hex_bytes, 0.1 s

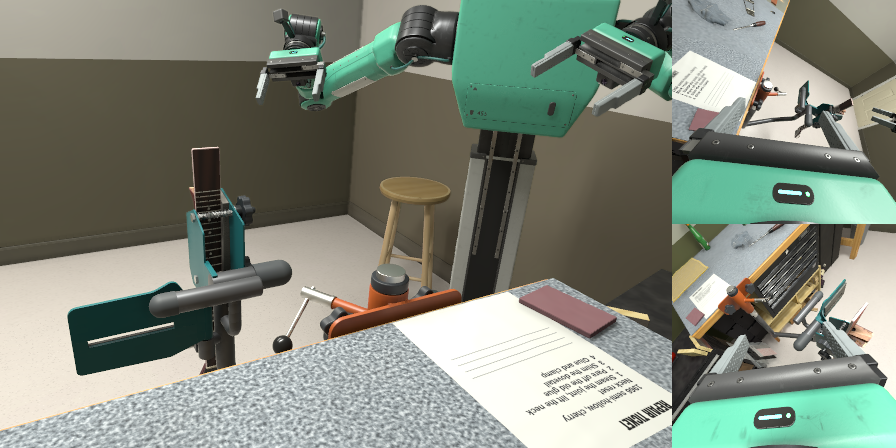R -91 154 1064, -9 58 -81, -97 15 21, 110. L 347 74 764, -82 46 -33, -51 -33 80, 110. Camera 1309, 2 38 93, 100 -6 0

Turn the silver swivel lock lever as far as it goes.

7F77CE92880B7E08A3000800800800800800800000
